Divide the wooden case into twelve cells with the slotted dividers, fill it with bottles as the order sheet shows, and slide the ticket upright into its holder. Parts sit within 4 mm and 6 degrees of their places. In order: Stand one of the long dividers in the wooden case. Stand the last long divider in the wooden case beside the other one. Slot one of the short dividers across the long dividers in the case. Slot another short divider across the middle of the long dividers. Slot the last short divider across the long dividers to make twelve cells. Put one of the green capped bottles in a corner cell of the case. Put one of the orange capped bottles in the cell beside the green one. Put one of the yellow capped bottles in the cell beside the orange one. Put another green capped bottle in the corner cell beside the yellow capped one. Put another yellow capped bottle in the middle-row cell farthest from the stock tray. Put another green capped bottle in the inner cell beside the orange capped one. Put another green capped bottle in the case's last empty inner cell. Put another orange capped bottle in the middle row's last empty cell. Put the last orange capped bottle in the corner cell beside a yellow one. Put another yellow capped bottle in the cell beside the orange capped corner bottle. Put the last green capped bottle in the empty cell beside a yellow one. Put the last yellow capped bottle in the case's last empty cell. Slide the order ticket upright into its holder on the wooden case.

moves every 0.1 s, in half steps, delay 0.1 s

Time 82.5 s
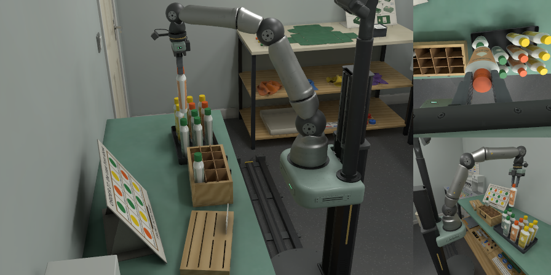C528 R472659680500600500485500599028e558614654

R522502394500504500500
R522502394
R524504395498502499500
R524502395498502499500
R524502395500502500500
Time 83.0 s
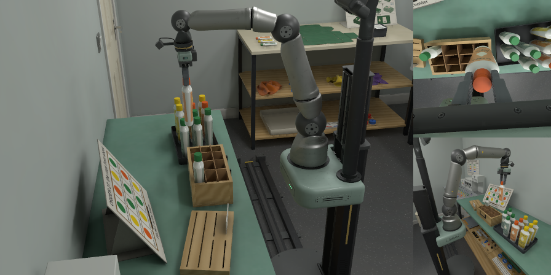C528 R479661651500600500488500599028e569610645

R523502397500502500500
R522502401500502500500
R519502419
R513500442
R506500472498502499500
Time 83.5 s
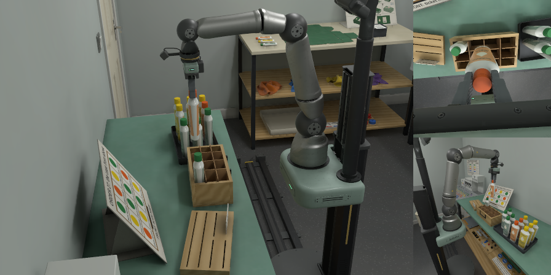C528 R485661624500600501490499599028e574608641

hold
R500498500
R500498500
R500502500
R499520502499498502500
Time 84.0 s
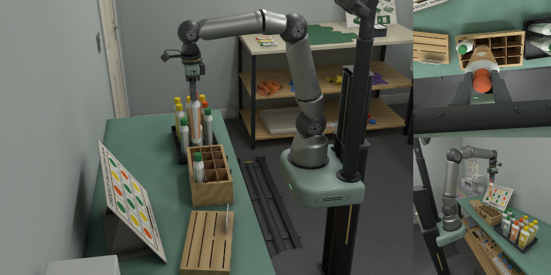C528 R486661620501600500491500600028e573608640

R497540500499496502500
R498566499
R500586500
R502590501
R502582501
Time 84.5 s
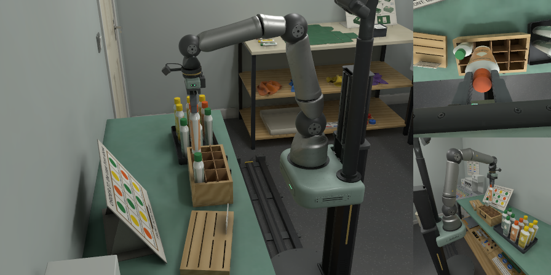C528 R485676620500600500489500599028e573608640

R500570500
R500560500
R500562500
R500572500
R500576500
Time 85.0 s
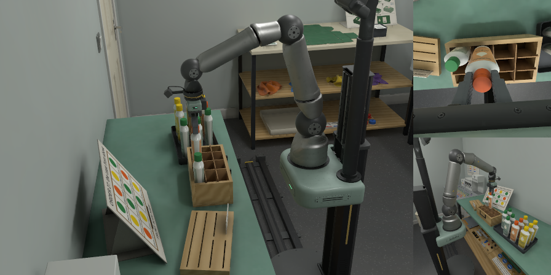C528 R485696620500600500489500599028e569609640

R501570498
R503554500
R500536500
R500518500
hold
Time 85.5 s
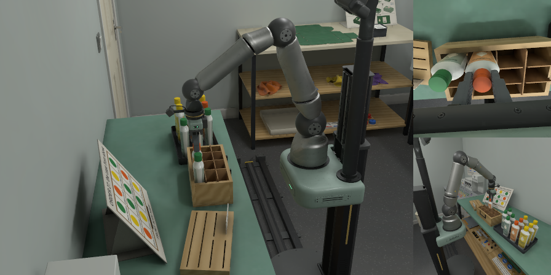C528 R485713620500600500489500599028e563611639

hold
hold
R500500500500500500526
hold
hold
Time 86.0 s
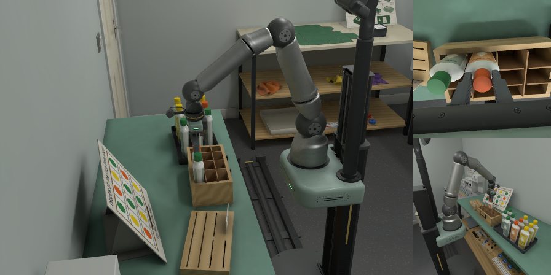C528 R485714620500600500489500599045e563611639

hold
hold
hold
R500476500
R500454507
R491454541500498500500
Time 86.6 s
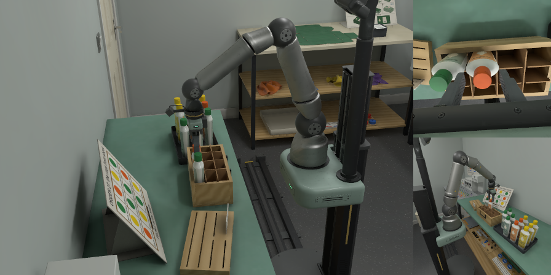C528 R485710620500600500489500599054e564611639

R484468578
R480484600
R479494604500498500500
R478502606
R477502608500498500500
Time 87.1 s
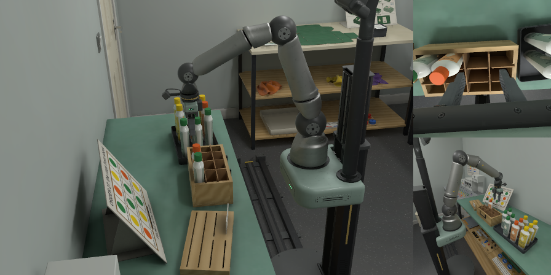C528 R480704643500600499487501599054e565611644

R479502607
R478502606500498500500
R478502606
R478502606503498500500
R478502606
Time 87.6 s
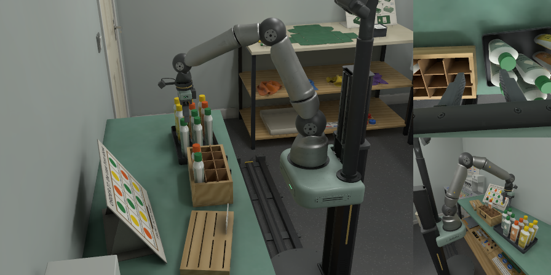C528 R474705673500600499485501599054e557614652

R478502606500498500500
R479502607
R479502607500498500500
R478502606502498501500
R479502602502498501500
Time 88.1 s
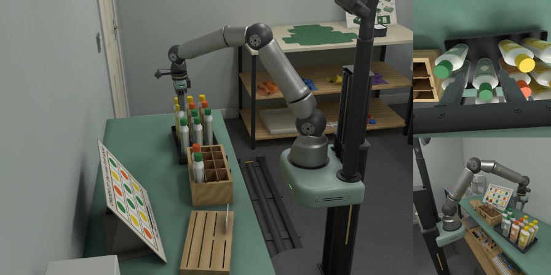C528 R468705702501600499483501599054e547621663

R484502581
R488502556
R494500528
R497500510
hold
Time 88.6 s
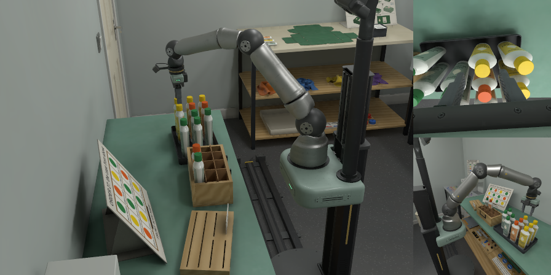C528 R465705719500600500483500598054e540629673

hold
R501520498
R501542498
R498550499e494508511
R498542499
R500524500
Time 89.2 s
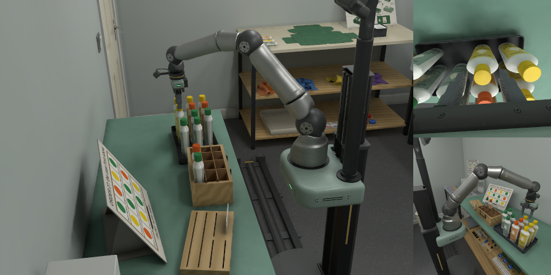C528 R465713718500600500483500598054e539630674

hold
hold
R500500503500498500460
R499500502500498500460
R500500500500500500464
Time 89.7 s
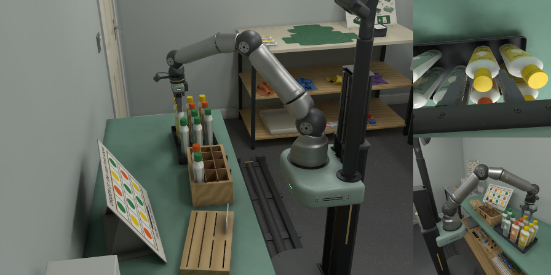C528 R465716718500600500482500598036e539631675

hold
hold
hold
R500482500
R500458500
R500430500
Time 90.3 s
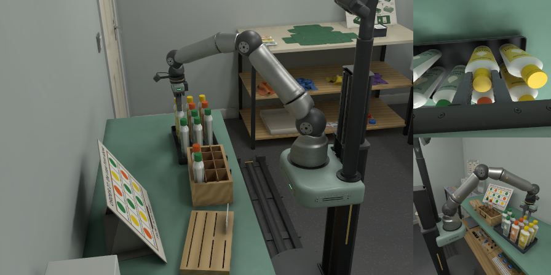C528 R464715718500600500482500598028e539630674

R500410500
R500402500
R501402498
R502400491
R504400478502502501500
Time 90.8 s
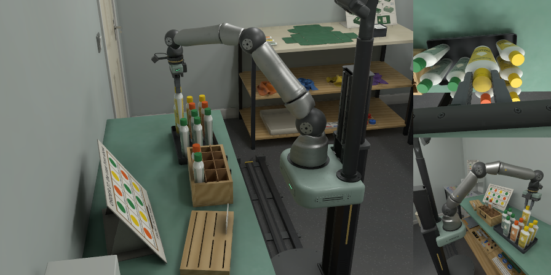C528 R465692718500600500482500598028e542627673

R511410456502504501500
R515422436
R519438419500502500500
R520452410498502499500
R522464404498502499500
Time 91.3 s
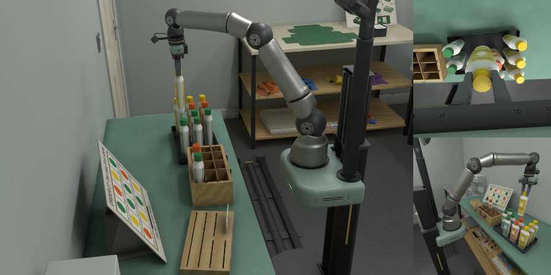C528 R468669705500600501484499599028e549620665

R522472401500502500500
R523480400500502500500
R523486400500504500500
R523490400
R524492398
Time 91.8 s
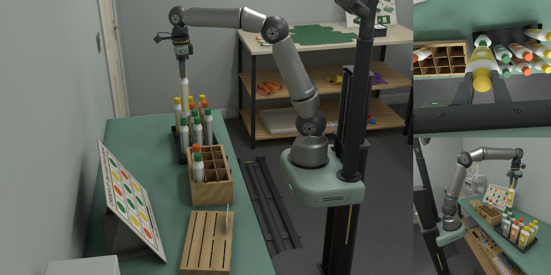C528 R474662678500600501487499599028e561612653

R524496398500502500500
R523498400
R523500400498502499500
R524500405498502499500
R519498422500502500500
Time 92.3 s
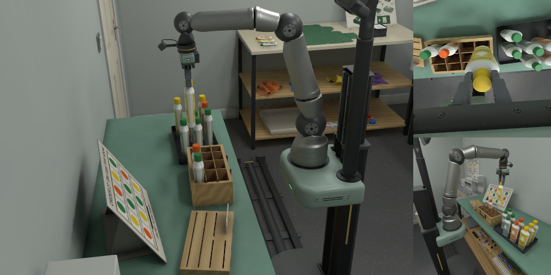C528 R481661649500600501489499599028e571609645

R514498445
R506500472
hold
hold
hold
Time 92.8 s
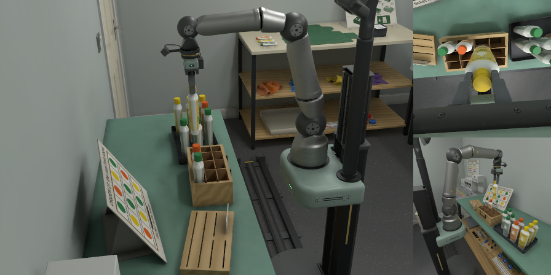C528 R484662637500600501490499599028e574608643

hold
hold
R500498503
hold
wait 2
R500518497
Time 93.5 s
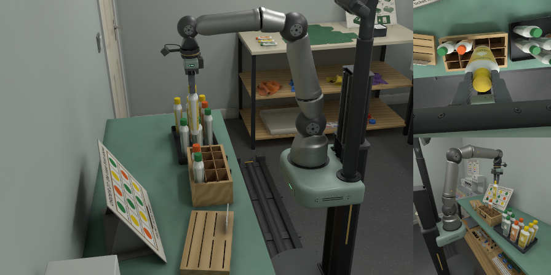C528 R484662637500600501490499599028e574608643

R500542497497500500500
R500568497
R502586501
R500590500
R500582500
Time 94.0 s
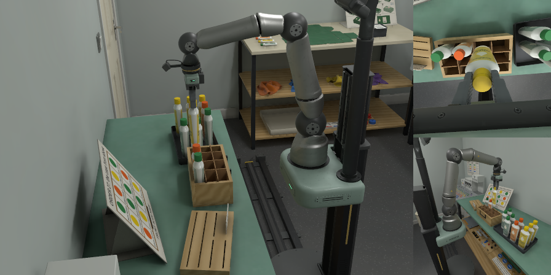C528 R484678637500600499490501599028e574608643

R502570501
R503560500
R501564498
R500572500
R500574500
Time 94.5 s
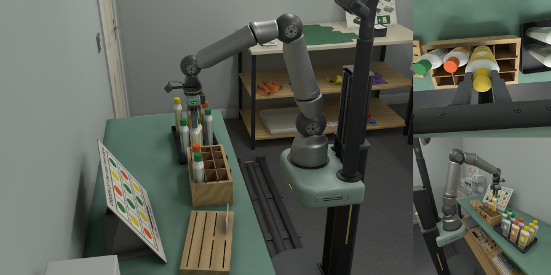C528 R484698637500600499490501599028e570609643

R500570500
R500554500
R500536500
R502518501
hold
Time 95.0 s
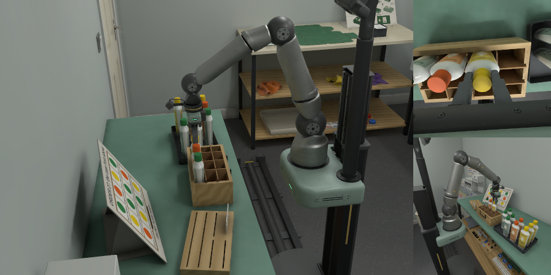C528 R484714637500600499490501599028e563611643

R500498500
hold
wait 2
R500498500500498500526
hold
hold
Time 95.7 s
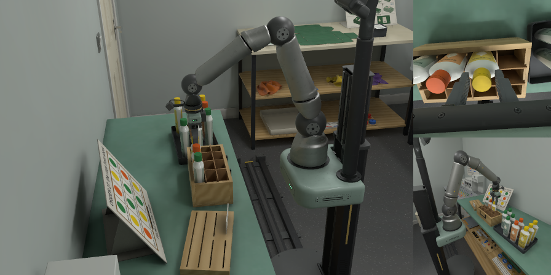C528 R484714637500600499489501599052e563611643

hold
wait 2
R500478500
R501456506
R502456537
R501470571500498500500
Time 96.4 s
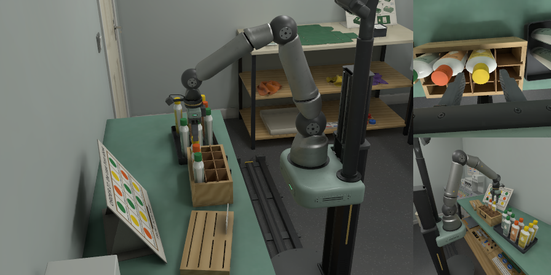C528 R484708638500600499489501599054e565610643

R501484591500496500500
R504496598
R504504598500496500500
R504504598
R502502597503496500500
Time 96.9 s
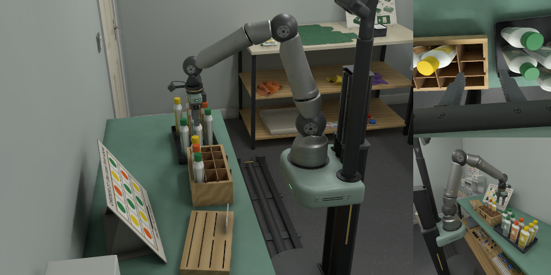C528 R485705664500600499485501599054e567610648

R501502591
R501504571500498500500
R503502550500498500500
R502500524
R501500508
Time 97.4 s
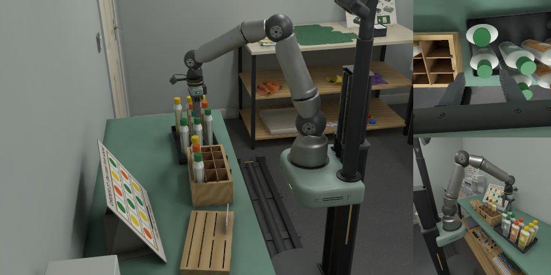C528 R485706683500600500483500599054e563612654

hold
hold
R498520499
R498540499
R500548500500498500500
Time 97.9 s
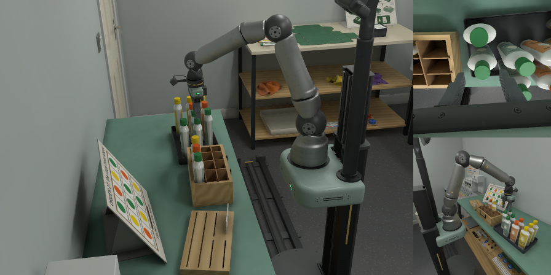C528 R485709683500600500483500599054e563612654

R502542501
R500524500
hold
hold
R500500500500500500460
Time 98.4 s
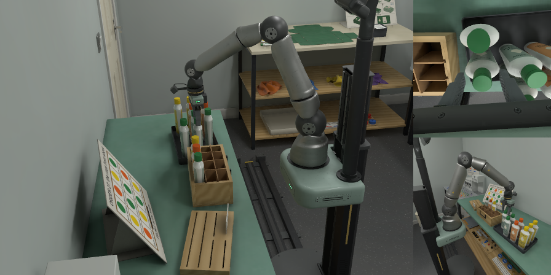C528 R485716683500600500482500598054e559613655

R500500500500500500460
R500500500500500500460
R500500500500500500490
R500500500500500500490
R500500500500500500490
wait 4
R500482500
R500458500
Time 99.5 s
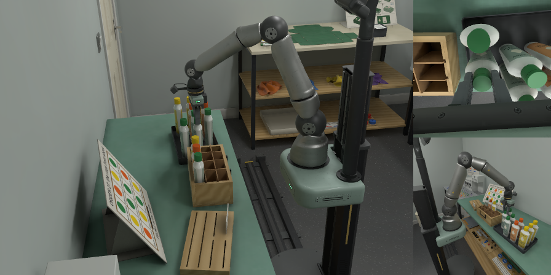C528 R485716683500600500482500598028e559613655

R500432500
R500412500
R500402500
R500400500
R498402496500502500500
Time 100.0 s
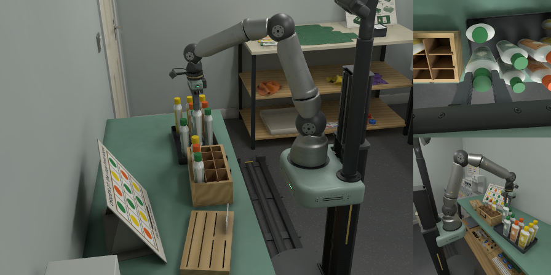C528 R485697683500600500482500598028e566611653

R498404489500504500500
R498408476500506500500
R496414459500506500500
R493426440500504500500
R492442424500504500500
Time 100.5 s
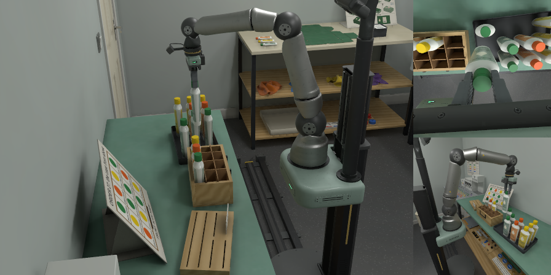C528 R485671678500600500486500599028e571609650

R492462414500504500500
R492476414500504500500
R493488430499504502500
R495496451
R496500475500502500500
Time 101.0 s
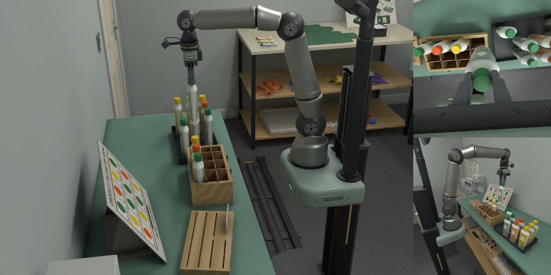C528 R483661657500600500490500599028e572608646

R499500492
hold
hold
hold
R499518502500498500500
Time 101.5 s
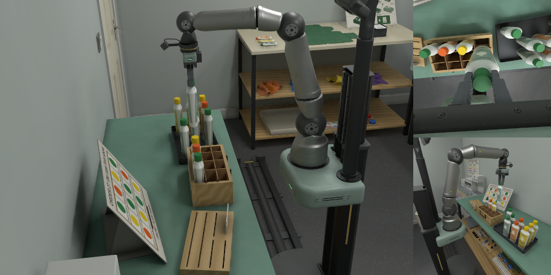C528 R483661653500600500491500600028e572608646

R500542500500496500500
R500570500
R500588500
R500590500
R500582500
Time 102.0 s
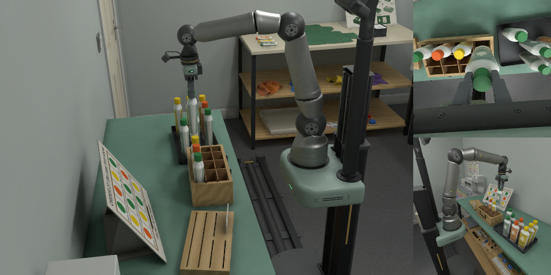C528 R482676653500600500489500599028e572608646

R500568500
R502560501
R502564501
R500572500
R500576500
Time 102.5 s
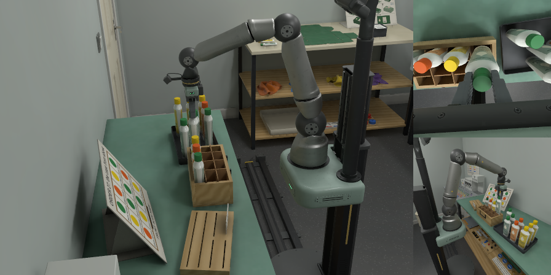C528 R482696654500600500489500599028e568610646

R501572498
R501554498
R500536500e487506510
R502516501
R500504500
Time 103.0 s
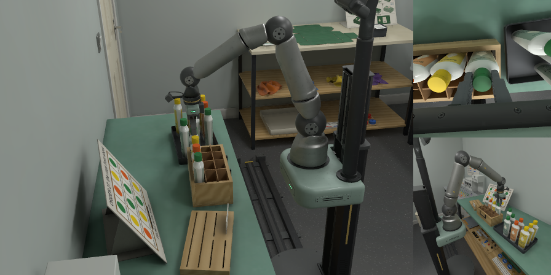C528 R482713653500600500489500599028e562612648

hold
hold
R500500500499498502526
hold
R500500500500500500500
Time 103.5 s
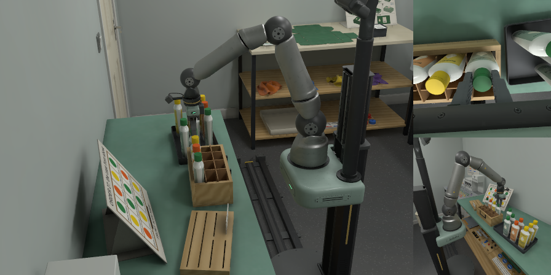C528 R482714653500600500489500599042e562612648

hold
hold
hold
R500476500
R502454507
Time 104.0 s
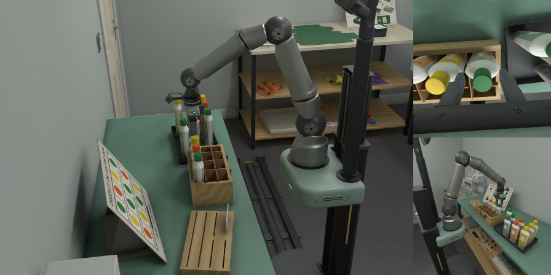C528 R482713653500600500489500599054e562612648

R504454541
R507468580500498500500
R509484604
R511496608500498500500
R511502608
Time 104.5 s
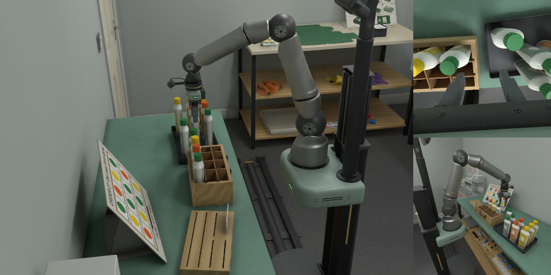C528 R484704671499600500487500599054e566611651

R510502610500498500500
R510500610
R511502608501498498500
R511502608501498498500
R510502610500498500500
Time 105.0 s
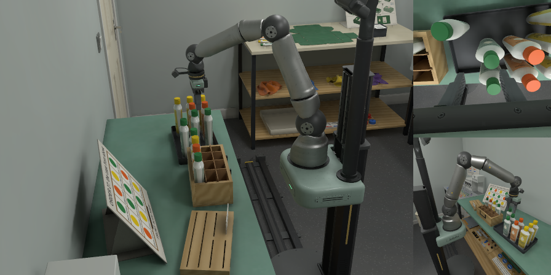C528 R487705701500600500485501599054e561613660

R510502610502498501500
R511504608
R509502607500498500500
R511502606500498500500
R509502584
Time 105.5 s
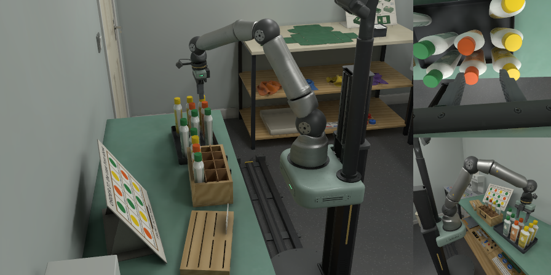C528 R489705731500600499483501599054e555620673

R507502558502498501500
R503500530
hold
hold
R500500500
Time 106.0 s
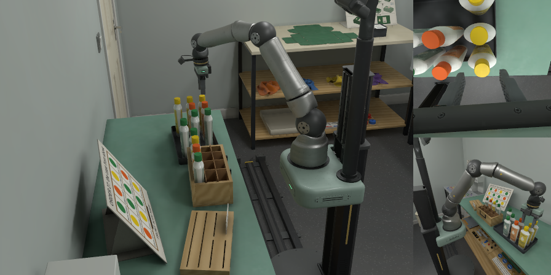C528 R490706742500600500482500598054e552624680

R499504502
R497520500
R497538498501500498500
R498546499
R500544500
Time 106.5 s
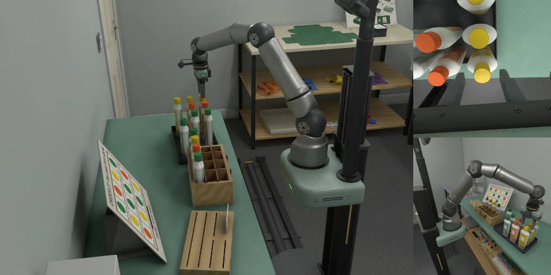C528 R490711742500600500482500598054e551625681

R500526500
hold
R500500500
R500500500498500499460
R500500500498500499460
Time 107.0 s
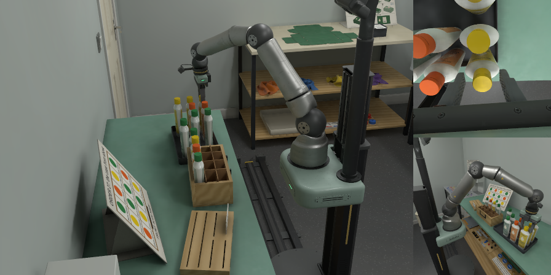C528 R490716742500600500483500598054e550626682

R500500500500500500460
R500500500500500500490
R500500500500500500490
R500500500500500500490
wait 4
R500482500
R500460500
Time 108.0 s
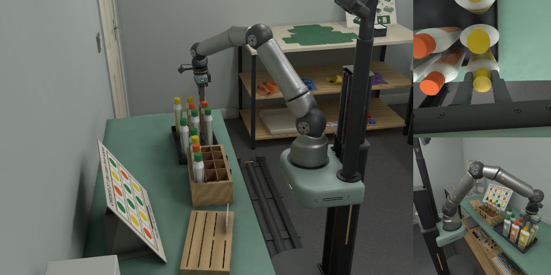C528 R490716742501600500483500598028e550627682

R500430500
R500410500
R500402500
R500400500
R500396500
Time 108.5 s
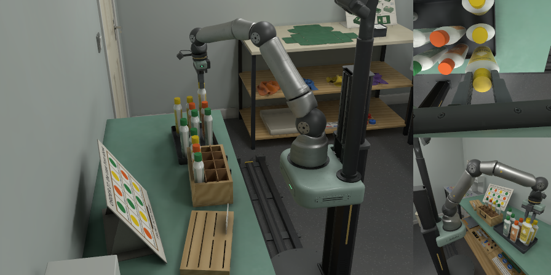C528 R490697742501600500482501598028e553624679

R501394496502502501500
R500394487
R498398473
R496420449500502500500
R493446422
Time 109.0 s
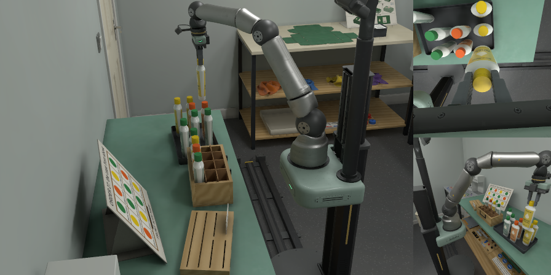C528 R490668739500600500483500599028e555622677

R491472403
R489490394
R491498393500502500500
R491498393
R491498393
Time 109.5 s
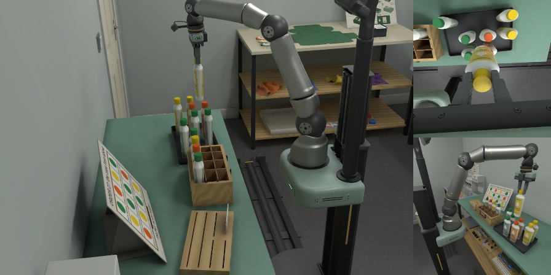C528 R488661713500600501485499599028e562614663

R492500391499502502500
R496500392
R499498392
R499498392498502499500
R503498392
